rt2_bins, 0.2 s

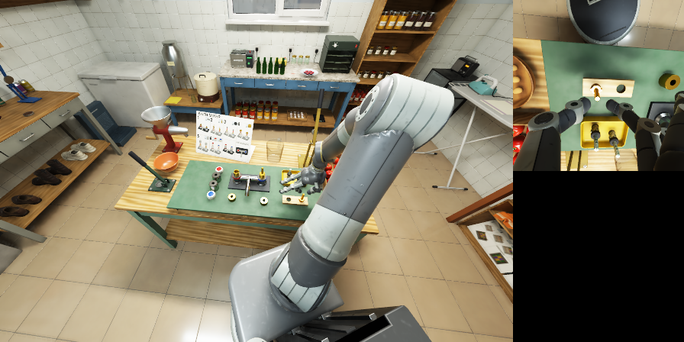R 408 -272 160, 4 7 -100, 41 91 8, 26, tips 0 -26 176, 30 125 157, 0 24 178, -30 121 160. Base. Head -19 49. Camera 14 131 897, 62 -21 -75, -33 -94 0

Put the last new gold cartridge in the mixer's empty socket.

0 128 128 127 128 128 128 211 128 128 128 128 128 128 128 128 128 128 130 126 128 128 128 128 128
